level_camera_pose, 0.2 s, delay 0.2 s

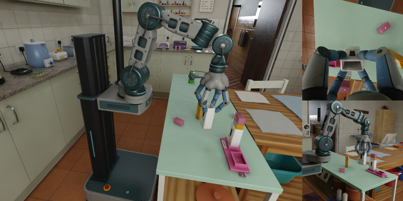R 264 336 645, 0 100 1, 69 0 72, 49, tips 0 -34 155, 34 0 156, 0 34 156, -34 0 156. Base. Camera 534, 1 44 90, 100 -3 0
R566584411500600501569500572049t500500500i500500500m500500500r500500500 B500500500

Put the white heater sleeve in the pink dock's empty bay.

R578583389500600500576500565035t500520491i467499483m500468484r532499484
